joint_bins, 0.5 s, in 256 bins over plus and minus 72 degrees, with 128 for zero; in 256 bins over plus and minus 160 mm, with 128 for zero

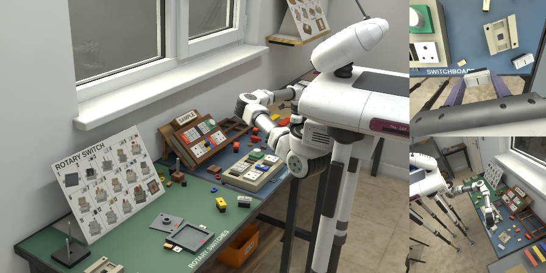R joints 27 100 95 87 80 86 60, 437 -536 119, 1 0 -100, 13 -99 0, 54. Torso joints 664. Base. Camera -72 1303 971, 43 -80 -42, -88 -48 3

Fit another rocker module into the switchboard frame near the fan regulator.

110 132 126 142 124 126 95 101 128 128 128 128
